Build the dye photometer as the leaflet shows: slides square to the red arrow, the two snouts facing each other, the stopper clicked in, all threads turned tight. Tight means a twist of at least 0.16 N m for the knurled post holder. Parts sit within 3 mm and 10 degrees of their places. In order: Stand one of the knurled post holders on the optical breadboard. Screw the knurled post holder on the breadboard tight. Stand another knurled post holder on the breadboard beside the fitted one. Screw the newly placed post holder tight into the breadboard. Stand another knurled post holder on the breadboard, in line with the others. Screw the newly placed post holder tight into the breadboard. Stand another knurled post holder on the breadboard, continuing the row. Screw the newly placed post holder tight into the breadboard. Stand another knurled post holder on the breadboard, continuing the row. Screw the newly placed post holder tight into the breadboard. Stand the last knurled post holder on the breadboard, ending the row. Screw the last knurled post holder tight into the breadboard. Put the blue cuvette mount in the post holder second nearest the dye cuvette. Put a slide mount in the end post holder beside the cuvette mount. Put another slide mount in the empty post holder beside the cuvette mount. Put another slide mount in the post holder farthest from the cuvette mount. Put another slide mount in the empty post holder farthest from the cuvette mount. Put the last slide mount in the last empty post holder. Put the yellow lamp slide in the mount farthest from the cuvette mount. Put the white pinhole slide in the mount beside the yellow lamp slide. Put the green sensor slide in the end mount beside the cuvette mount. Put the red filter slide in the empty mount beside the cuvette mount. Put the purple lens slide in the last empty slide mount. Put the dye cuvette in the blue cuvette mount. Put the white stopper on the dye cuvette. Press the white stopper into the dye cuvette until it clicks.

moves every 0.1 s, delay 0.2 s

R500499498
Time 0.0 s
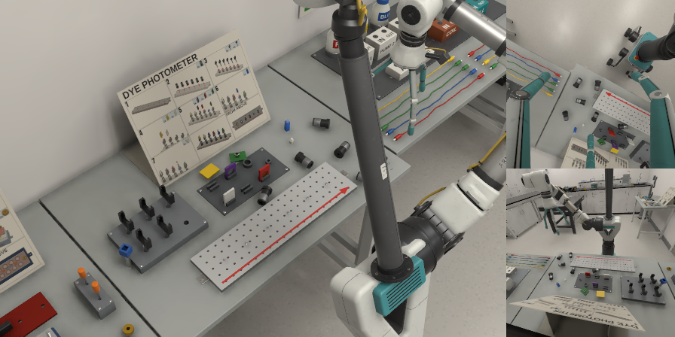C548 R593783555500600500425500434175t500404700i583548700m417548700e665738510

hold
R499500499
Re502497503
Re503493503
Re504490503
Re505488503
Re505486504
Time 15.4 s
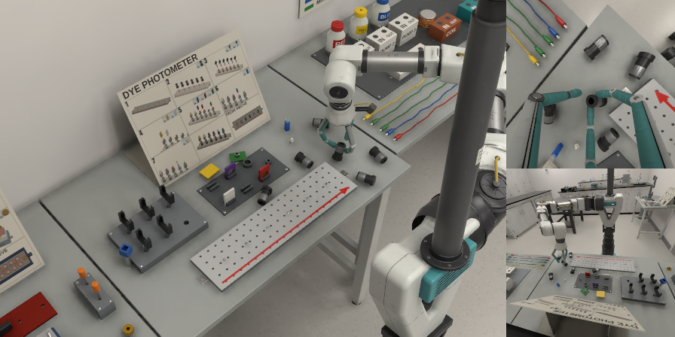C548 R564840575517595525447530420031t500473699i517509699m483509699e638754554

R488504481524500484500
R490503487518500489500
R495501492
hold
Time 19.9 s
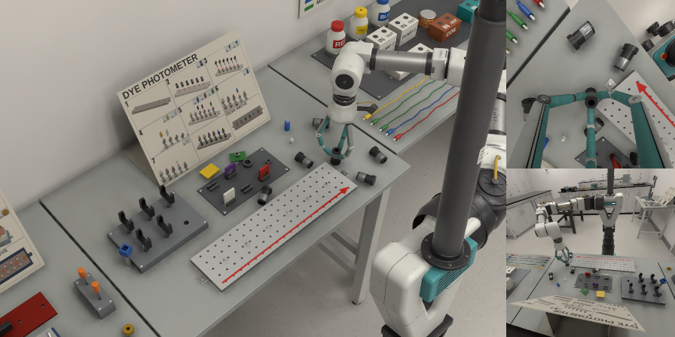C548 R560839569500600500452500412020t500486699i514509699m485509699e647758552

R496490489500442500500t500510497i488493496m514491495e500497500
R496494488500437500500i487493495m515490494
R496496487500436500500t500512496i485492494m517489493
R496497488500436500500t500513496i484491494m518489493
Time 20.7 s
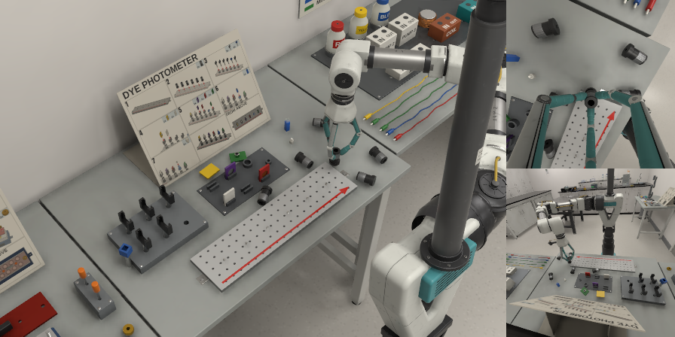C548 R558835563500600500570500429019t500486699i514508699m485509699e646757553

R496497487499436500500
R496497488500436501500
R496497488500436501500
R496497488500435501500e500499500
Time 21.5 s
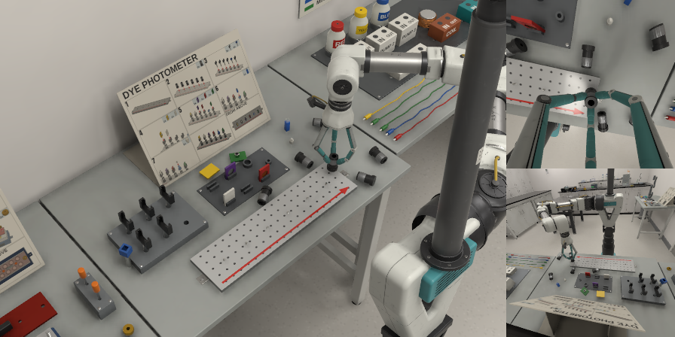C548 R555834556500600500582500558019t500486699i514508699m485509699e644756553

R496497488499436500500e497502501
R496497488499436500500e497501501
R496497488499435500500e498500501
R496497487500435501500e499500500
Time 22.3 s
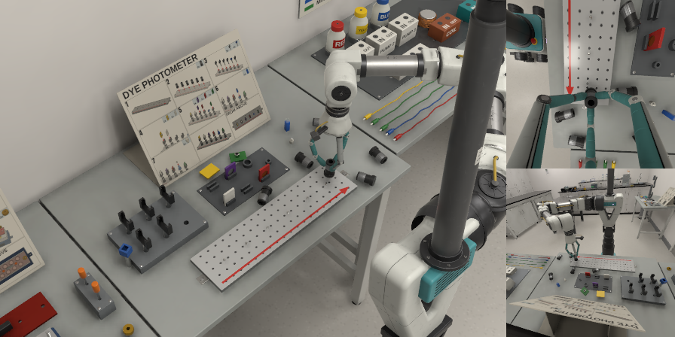C548 R553833549500600500456500590019t500486699i514509699m485509699e642756554

R496502489500439500500e498503501
R497505489500445500500e498504501
R498505492500461500500e499502500
R499503495500478500500e501503500
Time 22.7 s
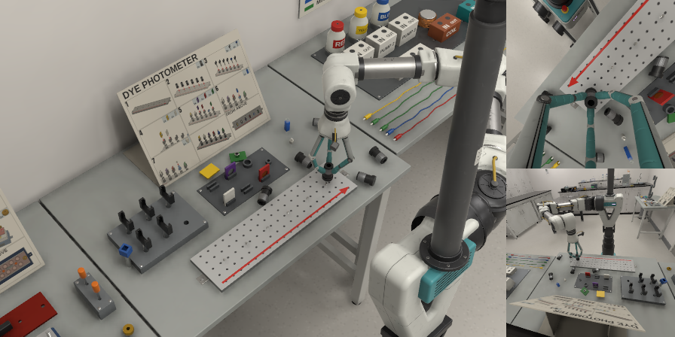C548 R552834546500600500410500543019t500486699i514509699m485509699e640757554

Re502500499
R500499498500497500500
R499499499
hold
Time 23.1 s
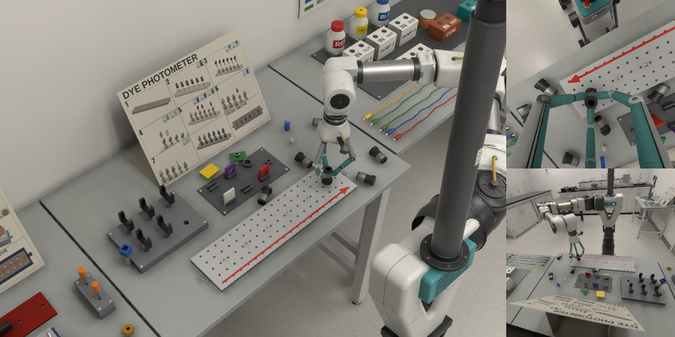C548 R552835545500600500403500525019t500486699i514509699m485509699e640757554

hold
R500500498502496501500
R500501497503493501500
R500502497503493501500
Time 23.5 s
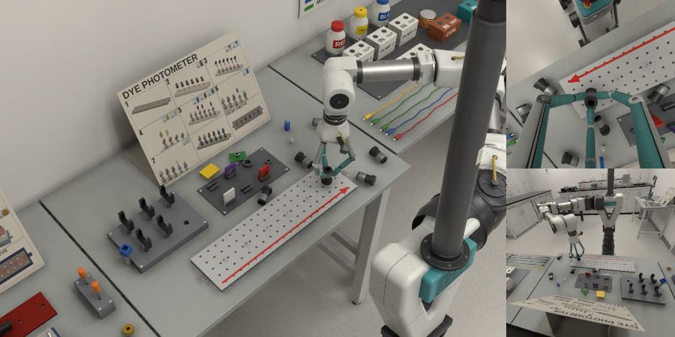C548 R552835545500600500403500524019t500486699i514509699m485509699e640757554

R500503497t499512496i485492494m518490492
R500504498
R500504498
R500504499
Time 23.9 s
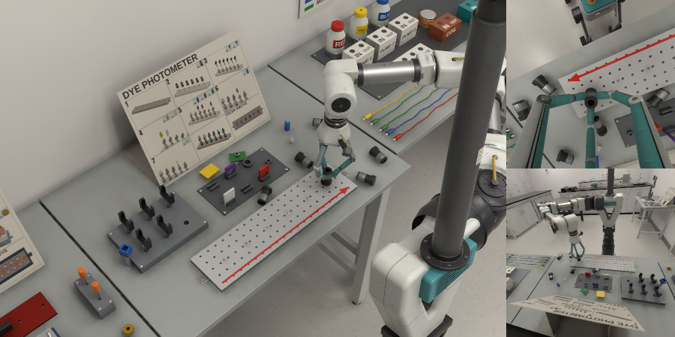C548 R552836544499600503402498518019t500486699i514509699m485509699e640757554

R500504499
R500503499
hold
hold
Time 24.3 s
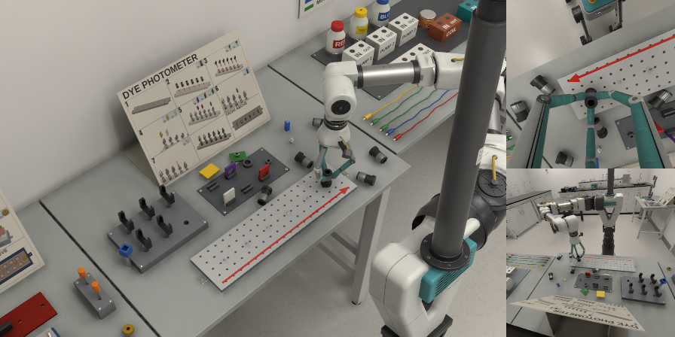C548 R552838544499600503402498518019t500486699i514508698m485509699e640758554

R499500498500522500500
R498499498500543500500
R498499499499561500500
R498499499499568500500e498502501
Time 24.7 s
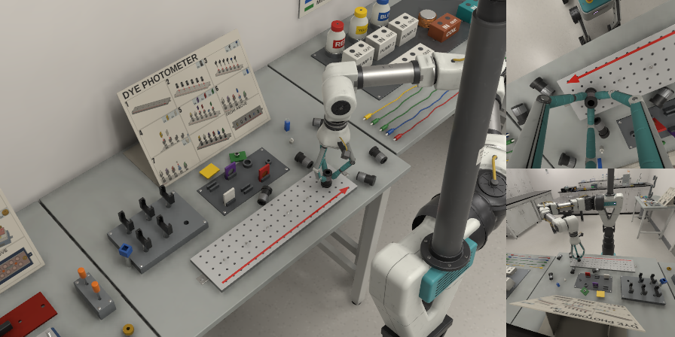C548 R552838544499600503406498535019t500486699i514508698m486509699e640758554

R499499500499571500500
R499499500499572500500e501499500
R499499500499572501500
R500499500500572501500t499512496i485494495m518488493
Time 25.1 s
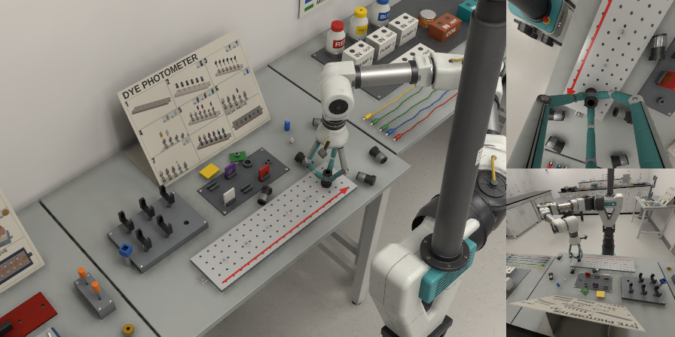C548 R551838544501600501455499589019t500486699i514508698m486509699e639759555

R500500500500572501500
R500499500500572500500e503498499
R500499499500572500500
R500499499500572500500
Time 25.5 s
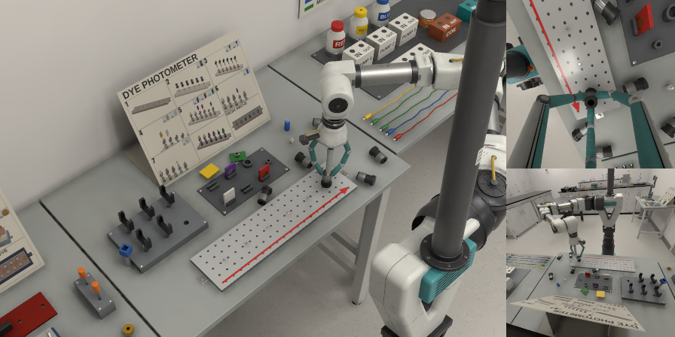C548 R551838545500600500531500595019t500486699i514508698m486509699e639759554

R500499499501572500500
R501499499500572499500
R501499498500572499500e501499500
R501499498500572499500
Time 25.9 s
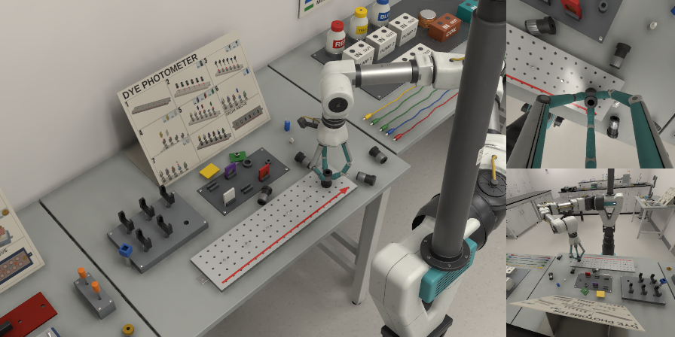C548 R551838545500600500589500546019t500486699i514508699m486509699e639758554

R500499498501572500500
R500499498501572500500
R500499498501572500500t499512496i484496495m517488493e502500500
R500499498500572500500
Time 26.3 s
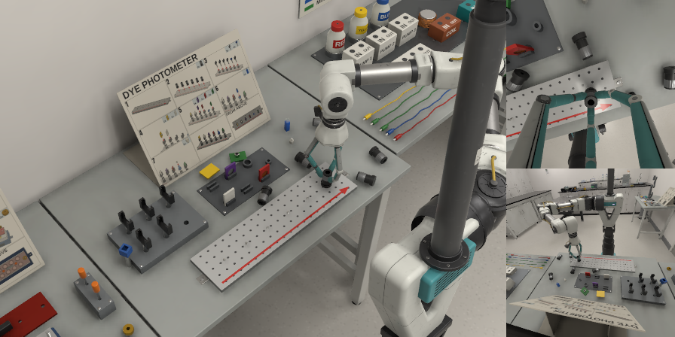C548 R551838545500600500595500470019t500486699i515508699m486509699e639758554

R500499498500572500500
R500499498500572500500e501497499
R500499497500572500500
R499499497500572500500
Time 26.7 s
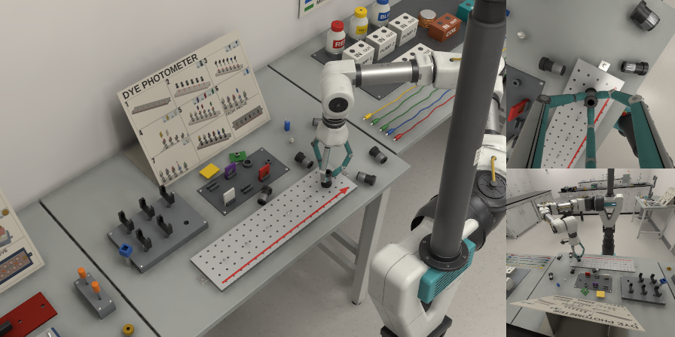C548 R551838545500600500546500411019t500485699i514508699m486508699e640758554

R499499497500572500500
R499499498500572500500
R499499498500572500500e501501500
R499499498500572500500
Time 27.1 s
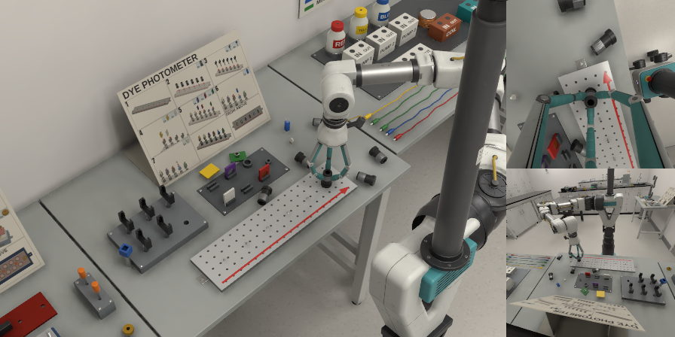C548 R552838545500600500470500404019t500485699i514508699m486508699e639757554

R499499498500572500500
R499499498500568500500e501497499
R499499498500550500500
R499499499500529500500
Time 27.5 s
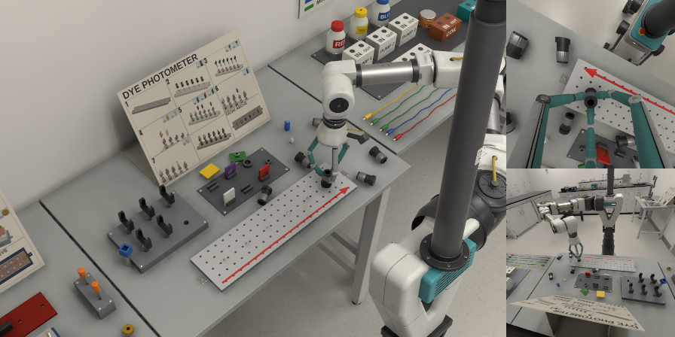C548 R552838545500600500412500452019t500485699i514508699m486508699e639757554

R499499499
hold
hold
hold
